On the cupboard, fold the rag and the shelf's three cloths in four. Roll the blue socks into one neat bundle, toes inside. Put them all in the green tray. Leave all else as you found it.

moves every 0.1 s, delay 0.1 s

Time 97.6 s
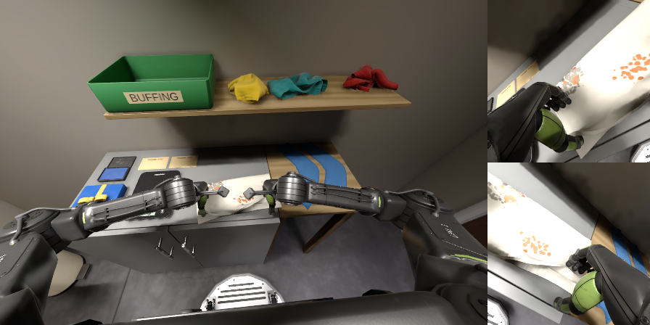C548 R523637325501599487492513599060t515509625i521585625m504584625r487585621l473588609e600590291 L462639321501599486508486401062t515491625i521415625m504415626r488415622l473413609e392588279

hold
R500499497 L500498499
R500499495 L500496499
R501500493 L500493499
R501499490 L500490499
R501499488 L500489499
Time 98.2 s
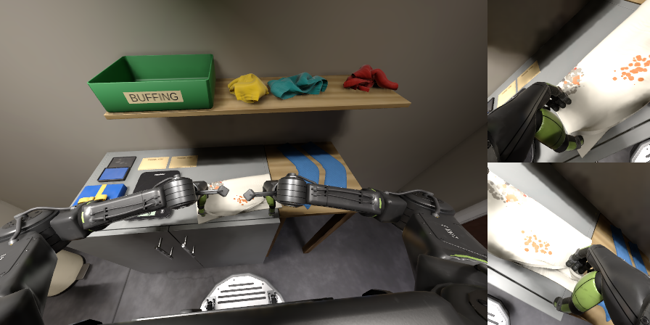C548 R523637324501599487492513599060t515509625i521585625m504585625r487585621l473588609e601590291 L462638321501599486508486401062t515491625i521415625m504415626r488415622l473413609e391588279

R501499488 L499490499
R501499488 L498490499
R501499488 L495489498501500500500
R501498490 L491489497503500500500
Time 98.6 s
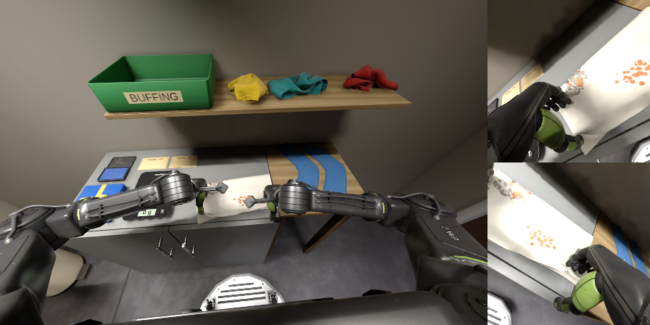C548 R523637318501599487492513599060t515509625i521585625m504585625r487585621l473588609e601591290 L462633321501599486508486401062t515491625i521415625m504415626r488415622l473413609e391586279

R502497491e502497500 L487488497504500500500
R503494492 L484488496504500500500e485488489
R504491494 L482488496504500500500
R507487497501500500500 L482488496504500500500
